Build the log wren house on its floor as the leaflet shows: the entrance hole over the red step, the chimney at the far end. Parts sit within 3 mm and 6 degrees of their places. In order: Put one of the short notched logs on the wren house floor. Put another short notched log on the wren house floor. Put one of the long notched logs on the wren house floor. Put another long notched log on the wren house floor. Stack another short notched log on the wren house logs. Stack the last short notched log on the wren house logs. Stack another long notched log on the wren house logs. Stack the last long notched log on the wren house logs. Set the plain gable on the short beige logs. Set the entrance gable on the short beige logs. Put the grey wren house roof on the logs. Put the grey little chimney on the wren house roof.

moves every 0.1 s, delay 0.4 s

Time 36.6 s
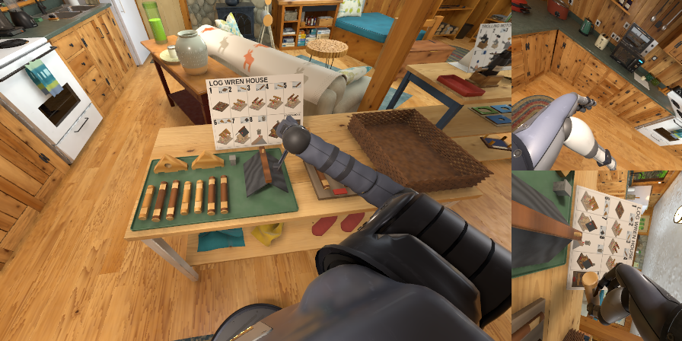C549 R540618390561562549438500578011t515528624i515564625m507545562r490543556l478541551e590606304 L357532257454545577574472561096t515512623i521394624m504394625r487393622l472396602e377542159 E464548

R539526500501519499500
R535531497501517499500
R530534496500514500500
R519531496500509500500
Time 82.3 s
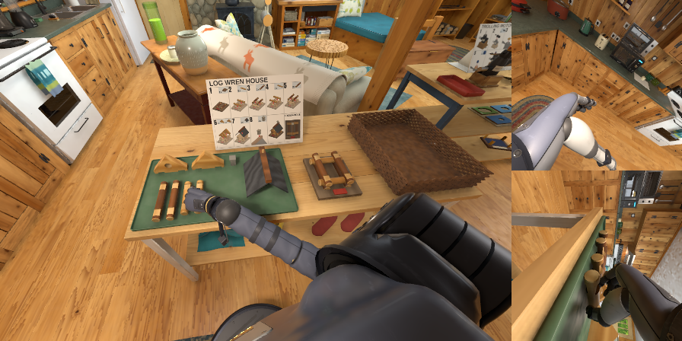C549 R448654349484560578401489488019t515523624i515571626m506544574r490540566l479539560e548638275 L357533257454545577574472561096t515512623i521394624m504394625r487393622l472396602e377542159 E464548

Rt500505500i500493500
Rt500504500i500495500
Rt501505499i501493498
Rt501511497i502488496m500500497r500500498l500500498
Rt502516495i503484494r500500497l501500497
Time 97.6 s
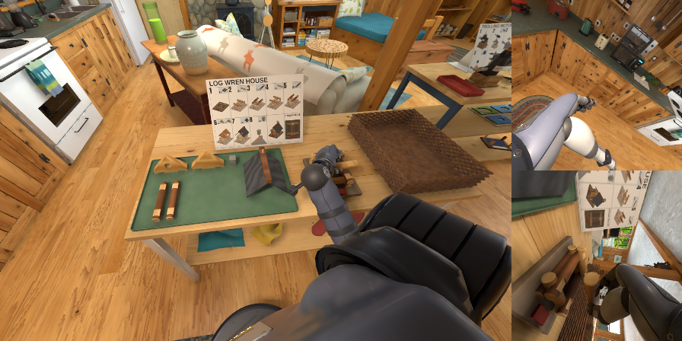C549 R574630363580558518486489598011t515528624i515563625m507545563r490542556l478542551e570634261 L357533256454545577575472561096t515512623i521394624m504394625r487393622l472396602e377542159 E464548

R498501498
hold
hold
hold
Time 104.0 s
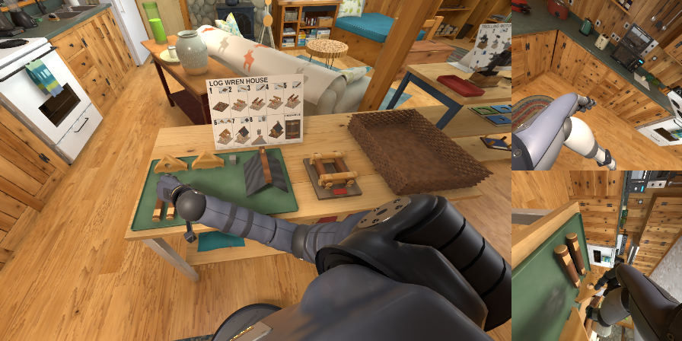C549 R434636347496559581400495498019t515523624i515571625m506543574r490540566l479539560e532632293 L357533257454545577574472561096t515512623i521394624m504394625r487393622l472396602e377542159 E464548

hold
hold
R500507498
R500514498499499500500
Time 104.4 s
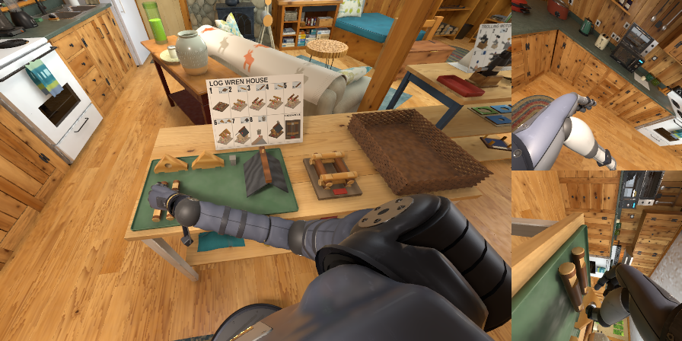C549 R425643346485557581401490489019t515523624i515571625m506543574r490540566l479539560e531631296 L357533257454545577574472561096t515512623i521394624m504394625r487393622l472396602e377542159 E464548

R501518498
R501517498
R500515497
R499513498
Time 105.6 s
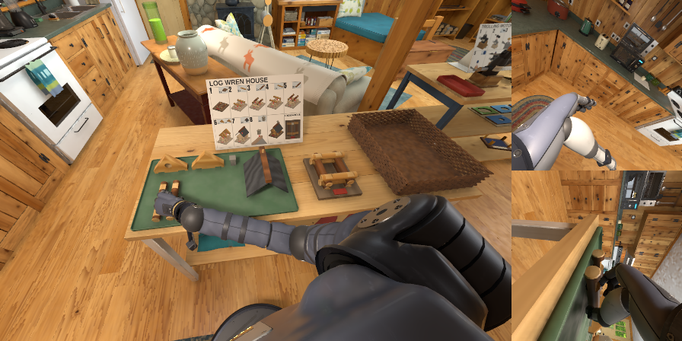C549 R425654346484558580401489488019t515523624i515571625m506543574r490540566l479539560e532632292 L357533257454545577574472561096t515512623i521394624m504394625r487393622l472396602e377542159 E464548

Rt500504500i500494500
Rt500500499i500498500
Rt501506498i501493498m500500499r500500499l500500499
Rt501512497i502488496m500500497r500500497l500500497
R500500498t501516496i502485495l501500497
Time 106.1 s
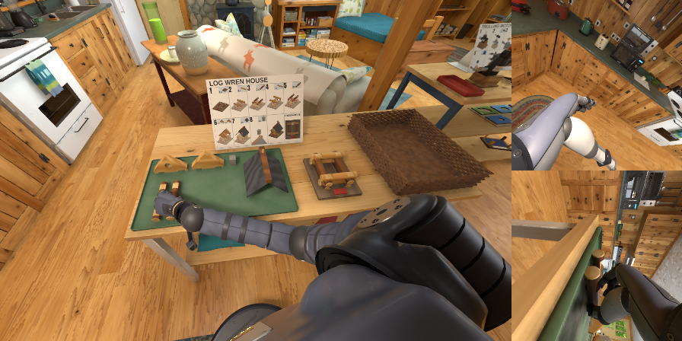C549 R425654346484558580401489488013t515527624i515567626m506543574r490540566l479539560e532632292 L357533257454545577574472561096t515512623i521394624m504394625r487393622l472396602e377542159 E464548

R502490499500501500500m500500497r500500497
R505478502499502499500t501516496m500500497r500500497l501501497
R514469508497504498500m500500497
R524464514494506498500m500500497r500500497l500500498
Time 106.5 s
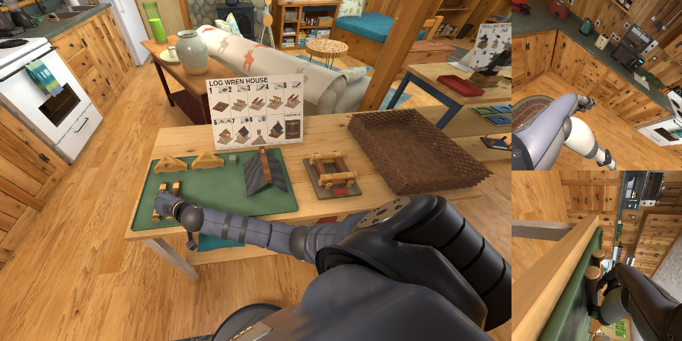C549 R425654346484558580401489488011t515527624i515564625m506543573r490540565l479539558e532632292 L357533257454545577574472561096t515512623i521394624m504394625r487393622l472396602e377542159 E464548

R532466518493507497500m500500497r500500497l500500498
R537469520493507496500
R542474520493508496500m500500497r500501498l500501498
R544476520493508497500
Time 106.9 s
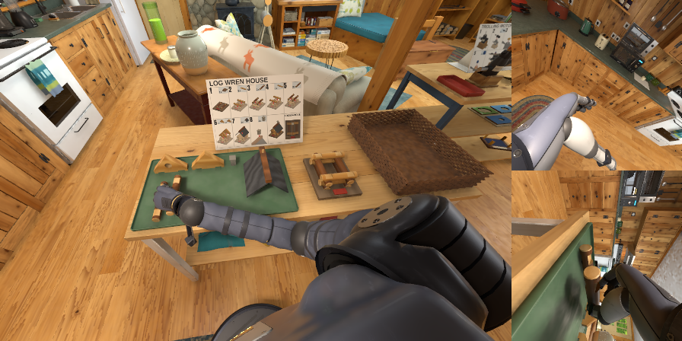C549 R428645348487560579401490491010t515528624i515564625m506543569r490540561l479540555e534631296 L357533257454545577574472561096t515512623i521394624m504394625r487393622l472396602e377542159 E464548

R546479519494507497500
R547482518495506497500m500501498r499501499l500501499
R548485517495505498500
R549486516496504498500
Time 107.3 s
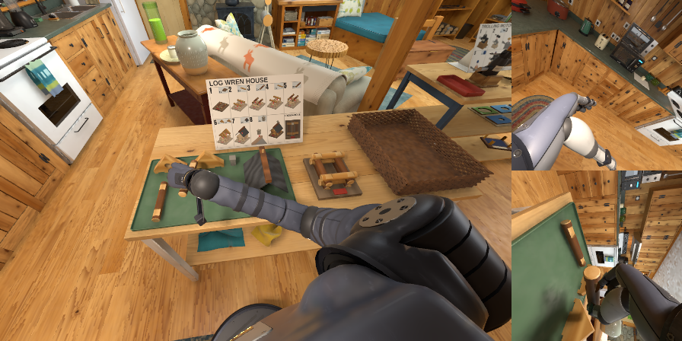C549 R445632357498568573400494503010t515528624i515564625m507544566r491540558l479540553e540626305 L357533257454545577575472561096t515512623i521394624m504394625r487393622l472396602e377542159 E464548

R550487515497504498500m500501499r500501499
R551489514497503498500
R551490512498502498500
R552491511499502498500
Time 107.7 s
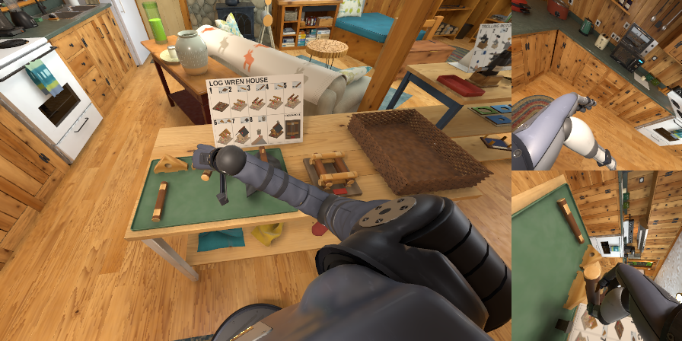C549 R466624365506574567401497512011t515528624i515564625m507544563r490541557l478541551e554621311 L357533256454545577575472561096t515512623i521394624m504394625r487393622l472396602e377542159 E464548

R552493510499501499500
R552495509e553469484
R553495507e549470478
R553496506501499500500e544473473
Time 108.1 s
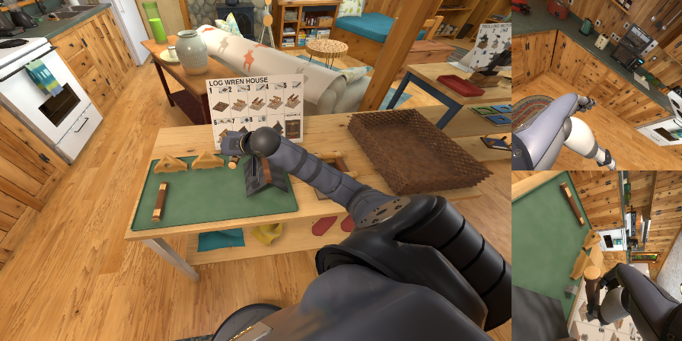C549 R488619372510577563401500516011t515528624i515564625m507545563r490542556l478541551e573612312 L357533256454545577575472561096t515512623i521394624m504394625r487393622l472396602e377542159 E464548

R553497505502498500500e535482468
R554499504503498500500e525494465
R556501503503497501500e517502464
R556503502504496501500e511506467
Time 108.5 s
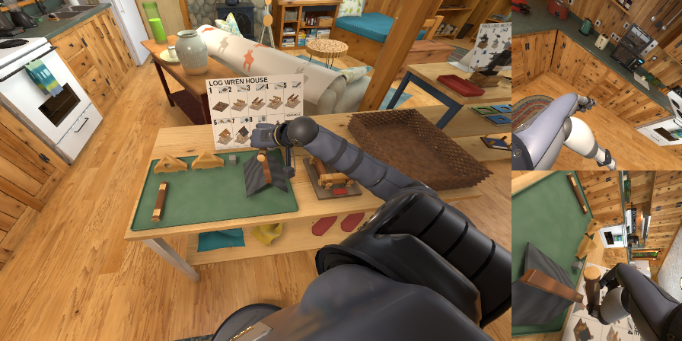C549 R512616376511577562401500517011t515528624i515564625m507545563r490542556l478541551e595600305 L357532256454545577575472561096t515512623i521394624m504394625r487393622l472396602e377542159 E464548

R556504501505496501500
R556506499505496501500
R556509497505495502500
R555512496506493503500
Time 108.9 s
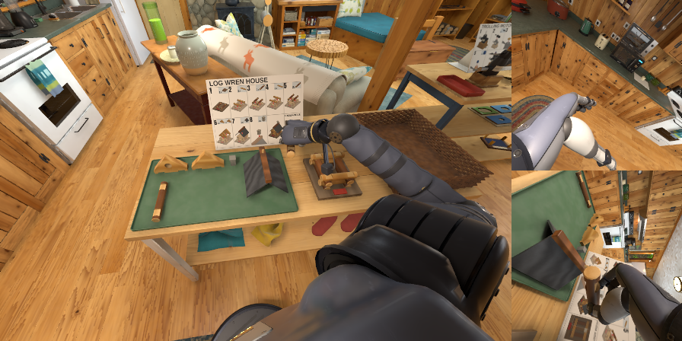C549 R535615379507575566401498512011t515528624i515564625m507545562r490542556l478541551e608598287 L357533256454545577575472561096t515512623i521394624m504394625r487393622l472396602e377542159 E464548

R553516495507492503500
R551520494508492502500
R544525494507492502500
R536530494506493502500
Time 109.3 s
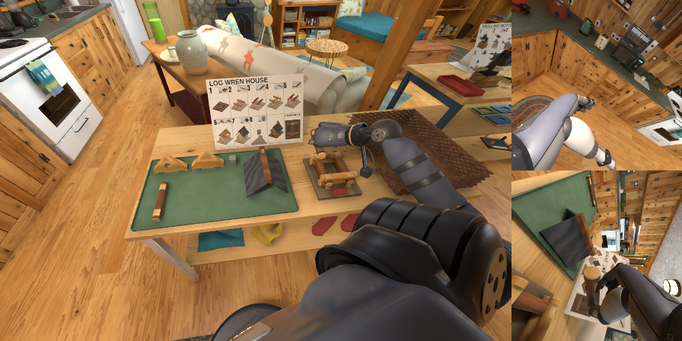C549 R559617380500570572400495505011t515528624i515564625m507545562r490542556l478541551e610602270 L357533256454545577575472561096t515512623i521394624m504394625r487393622l472396602e377542159 E464548

R522528495504495502500
R509523496502498501500
R501513497
hold
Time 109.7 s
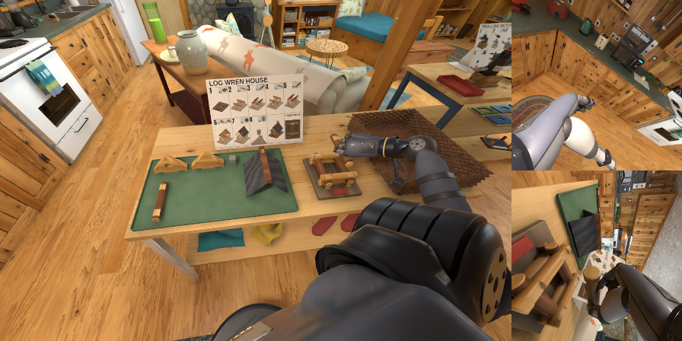C549 R581625379489562578401491493011t515528624i515564625m507545562r490542556l478541551e606608263 L357532256454545577575472561096t515512623i521394624m504394625r487393622l472396602e377542159 E464548

hold
hold
hold
hold
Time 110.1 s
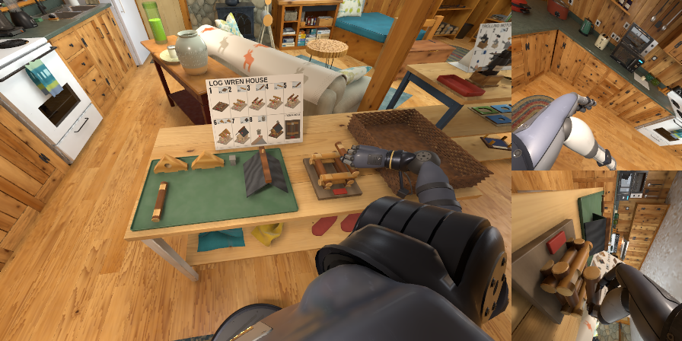C549 R588634378484558580401489488011t515528624i515564625m507545562r490542556l478541551e603612262 L357532256454545577574472561096t515512623i521394624m504394625r487393622l472396602e377542159 E464548

R499499498
hold
hold
hold
R499505498501499499500
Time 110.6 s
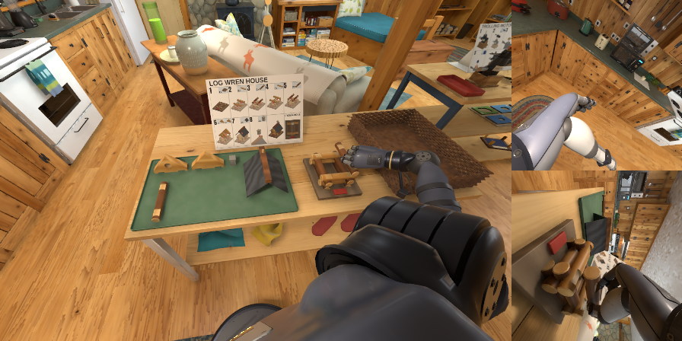C549 R588634378484558580401490488011t515528624i515564625m507545562r490542556l478541551e603612263 L357533256454545577574472561096t515512623i521394624m504394625r487393622l472396602e377542159 E464548

R498509497
R498510497500499499500
R498508498
R498507498
R499507497
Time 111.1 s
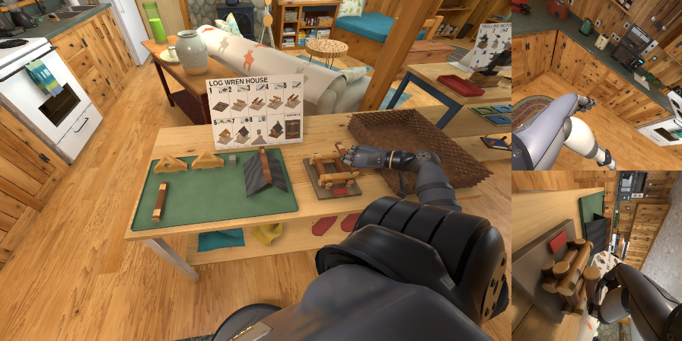C549 R588635378485558580401490488011t515528624i515564625m507545562r490542556l478541551e603612263 L357533256454545577574472561096t515512623i521394624m504394625r487393622l472396602e377542159 E464548

R499505497
R498504497
R498502498t500515496r500501500
hold
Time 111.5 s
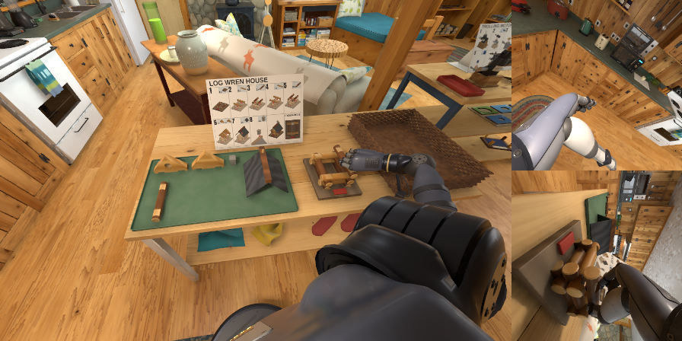C549 R588638378484558580401491487011t515528624i515564625m507545562r490542556l478541551e602613263 L357533256454545577574472561096t515512623i521394624m504394625r487393622l472396602e377542159 E464548

hold
Rt500508498i501493498
Rt501500500i500500501r500499500
Rt500498500i500501500
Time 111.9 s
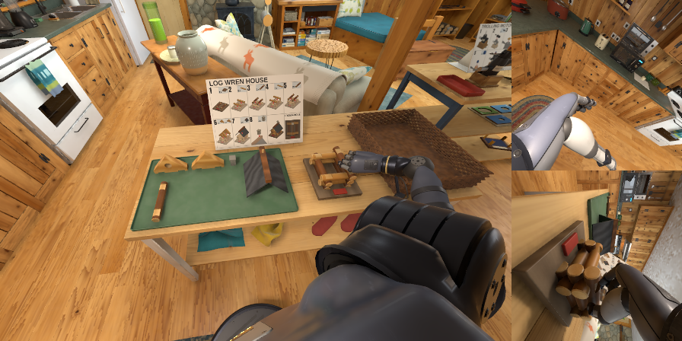C549 R588640377484558580401492487011t515528624i515564625m507545562r490542556l478541551e601613263 L357533256454545577574472561096t515512623i521394624m504394625r487393622l472396602e377542159 E464548

Rt500497500i500502500
Rt500496500i500503499
R498499498
R497489497i500503500m500499503r500499502l500499501
R493477496m500498507r500499504l500499503
R482468494m500498507l501497504e507490515
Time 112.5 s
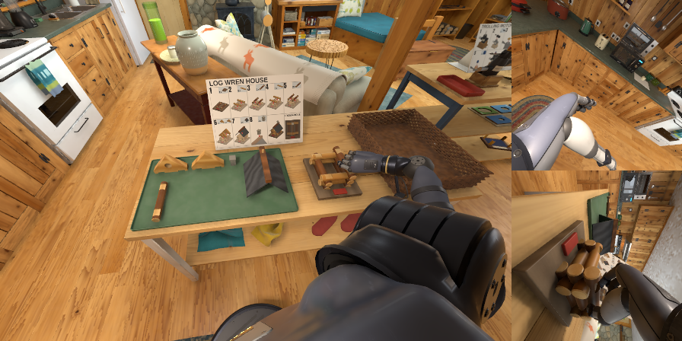C549 R588640378484558580401492487016t515526624i515567626m507545562r490542556l478541551e601613263 L357533256454545577574472561096t515512623i521394624m504394625r487393622l472396602e377542159 E464548

R469465492501500500500m500499507r500499506l501499505e507490513
R458470490m500500505
R451477489m500500502r500500504l500500502
R447484488500500499500m499501502r500500502l500500502
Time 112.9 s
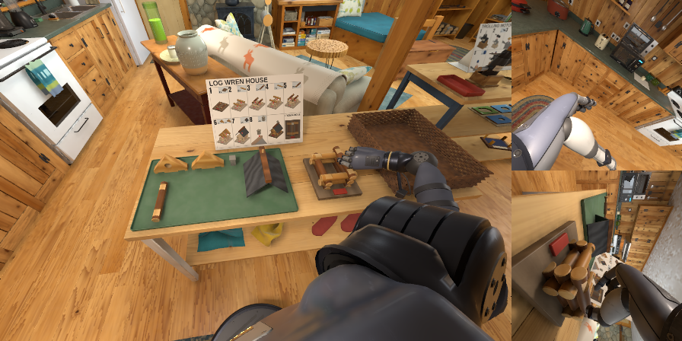C549 R586634377485558580401492487019t515523624i515570625m507544567r490541559l478540553e602612262 L357532256454545577574472561096t515512623i521394624m504394625r487393622l472396602e377542159 E464548

R445490487r500500502
R444494487l500500502
R444496487501500500500m500500501e500500524
R444498487e498501527
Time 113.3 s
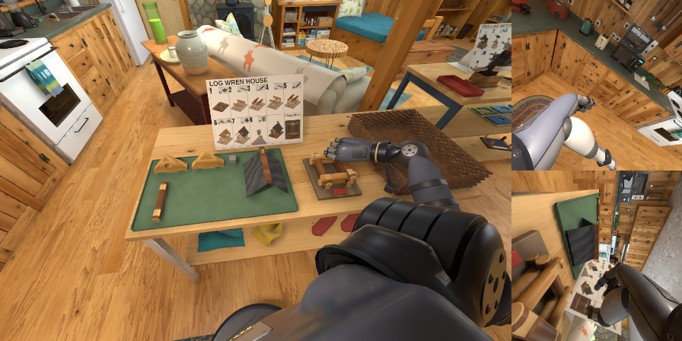C549 R567622374485558580401492487019t515523624i515570625m507543573r490540564l479539557e604610260 L357533256454545577574472561096t515512623i521394624m504394625r487393622l472396602e377542159 E464548

R444501486e493505530
R444503487500499499500e488510532
R444505487e482514534
R443505487e475518533
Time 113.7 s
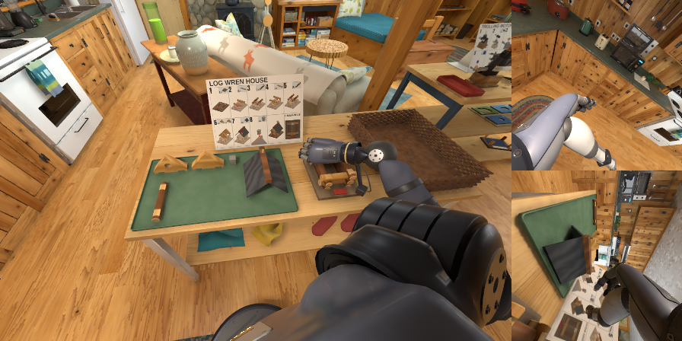C549 R544619369486558580401494488019t515523624i515570625m506543574r490540566l479539560e604610261 L357533256454545577574472561096t515512623i521394624m504394625r487393622l472396602e377542159 E464548

R443507486500500499500e469521530
R443508486e464522527
R443509486501499499500e461521524
R443509486e458519520
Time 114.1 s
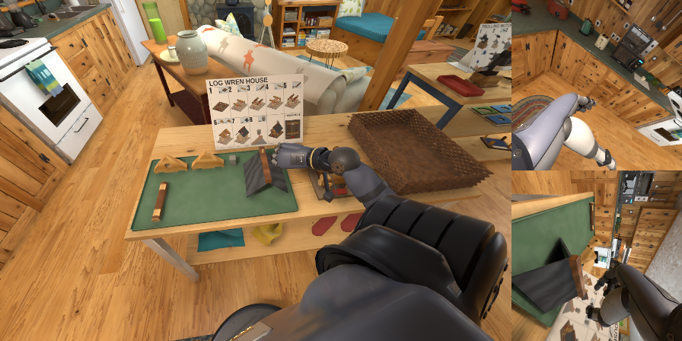C549 R520620365487558580401495488019t515523624i515570625m506543574r490540566l479539560e599615269 L357533256454545577574472561096t515512623i521394624m504394625r487393622l472396602e377542159 E464548

R444510486500499499500e456517516
R444511486
R444512485500499499500
R444512485
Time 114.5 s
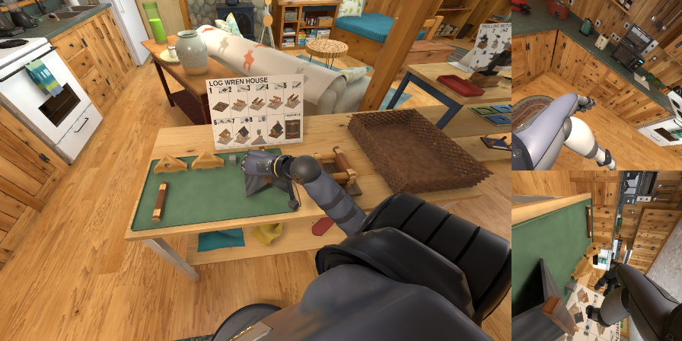C549 R497622361488557581401496488019t515523624i515570625m506543574r490540566l479539560e582627277 L357533256454545577574472561096t515512623i521394624m504394625r487393622l472396602e377542159 E464548

R444512486501500499500
R444513487e468500517
R445514487500499499500e479494530
R446514487500499499500e483489537
